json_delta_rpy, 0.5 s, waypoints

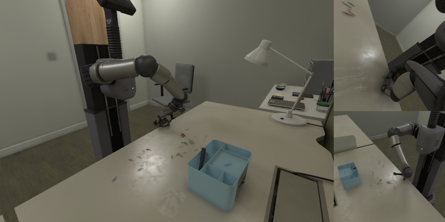R 309 56 -3, 1 -9 -100, -81 -58 4, 0, tips 15 31 90, 16 46 91, 5 36 60, -8 34 53. Camera 774 -589 396, -53 77 -35, 83 56 -2

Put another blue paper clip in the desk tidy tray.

{"arm": {"position": {"x": -0.1, "y": -0.4, "z": 22.6}, "rotation": {"roll": 0.0, "pitch": 0.1, "yaw": 0.0}, "thumb": {"thumb_x": 0.6, "thumb_y": 3.3, "thumb_z": -1.3}, "index": {"index_x": 0.0, "index_y": -4.2, "index_z": -1.1}, "middle": {"middle_x": 0.0, "middle_y": 0.0, "middle_z": -3.6}, "ring": {"ring_x": 0.0, "ring_y": 0.0, "ring_z": -2.8}}}
